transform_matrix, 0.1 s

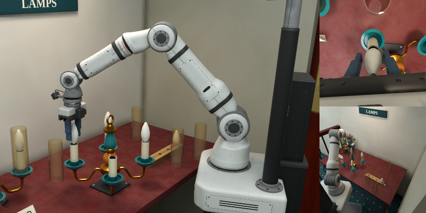R 658 46 230, 0 0 -100, -26 -97 0, 45. Camera 92 1384 809, 16 -94 -30, -98 -18 4
matrix: 0.965 -0.261 -0.001 0.658 -0.261 -0.965 0.000 0.046 0.000 0.000 -1.000 0.230; gripper: 0.045

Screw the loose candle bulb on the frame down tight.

matrix: 0.984 -0.175 -0.001 0.658 -0.175 -0.984 0.000 0.046 -0.001 0.000 -1.000 0.230; gripper: 0.029
